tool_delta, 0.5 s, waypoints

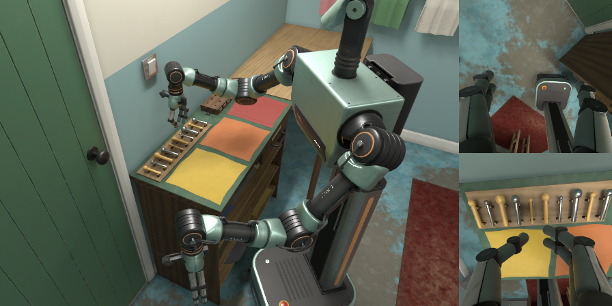R -214 866 1195, -2 100 0, 46 1 89, 22, tips 0 -19 144, 12 20 146, -12 20 146. L -94 934 520, 0 100 0, -24 0 97, 126, tips 0 75 145, 12 -74 147, -12 -74 147. Base. Camera 1828, 0 66 75, 100 -1 0

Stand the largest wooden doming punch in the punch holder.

R516399598498498499505t500497501i500501501m500501501 L500500500500500500500 B500500500
